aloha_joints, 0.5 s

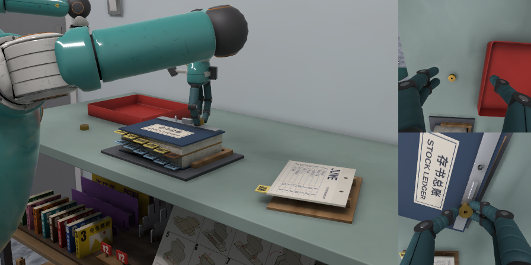R joints 112 60 -80 91 -80 88 -148, 547 -167 96, 0 0 -100, 92 39 0, 16, tips 0 -17 145, 12 16 146, -12 16 147. L joints 121 79 -93 95 -73 85 41, 528 299 123, -1 1 -100, 100 2 -1, 94, tips 0 56 146, 12 -55 147, -12 -55 147. Torso joints 415. Base. Camera -365 -964 406, 72 63 -28, 66 -75 1
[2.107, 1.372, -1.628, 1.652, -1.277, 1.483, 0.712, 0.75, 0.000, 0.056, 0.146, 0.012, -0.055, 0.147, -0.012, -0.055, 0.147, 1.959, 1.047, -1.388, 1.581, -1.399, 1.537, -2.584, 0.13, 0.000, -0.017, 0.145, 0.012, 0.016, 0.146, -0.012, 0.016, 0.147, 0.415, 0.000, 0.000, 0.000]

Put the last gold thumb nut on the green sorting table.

[2.107, 1.373, -1.628, 1.652, -1.277, 1.482, 0.712, 0.75, 0.000, 0.056, 0.146, 0.012, -0.056, 0.147, -0.012, -0.055, 0.147, 1.973, 1.050, -1.380, 1.576, -1.389, 1.555, -2.584, 0.01, 0.000, -0.007, 0.141, 0.012, 0.010, 0.144, -0.012, 0.008, 0.144, 0.415, 0.000, 0.000, 0.000]
